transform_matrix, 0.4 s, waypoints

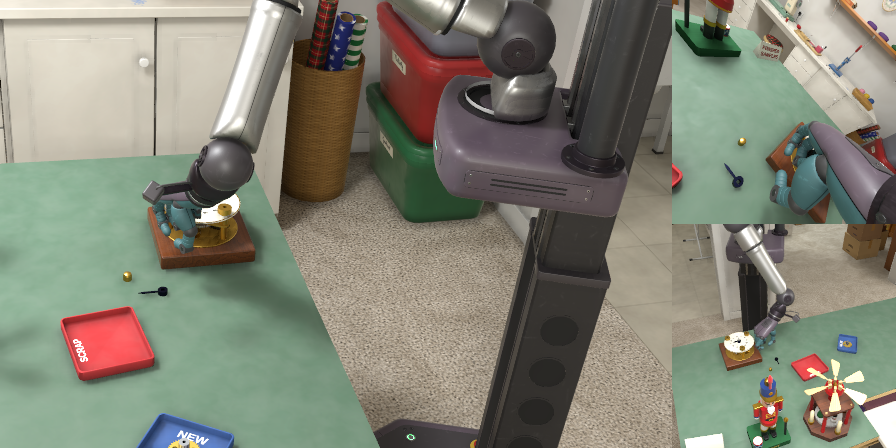R 546 110 68, 2 -2 -100, 66 -75 3, 12, tips 18 28 106, 18 67 108, 6 44 74, -10 40 66, -22 39 59. Base. Camera 260 1416 977, 2 -84 -54, -99 -9 11
matrix: 0.751 0.660 0.020 0.546 0.660 -0.751 -0.020 0.110 0.002 0.029 -1.000 0.068; gripper: 0.012; thumb: 0.018 0.028 0.106; index: 0.018 0.067 0.108; middle: 0.006 0.044 0.074; ring: -0.010 0.040 0.066; little: -0.022 0.039 0.059
base: 0.000 0.000 0.000

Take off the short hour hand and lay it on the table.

matrix: 0.260 0.965 0.021 0.531 0.966 -0.260 -0.003 0.012 0.003 0.021 -1.000 0.107; thumb: 0.018 0.027 0.106; index: 0.017 0.067 0.108; middle: 0.006 0.043 0.074; little: -0.021 0.039 0.059
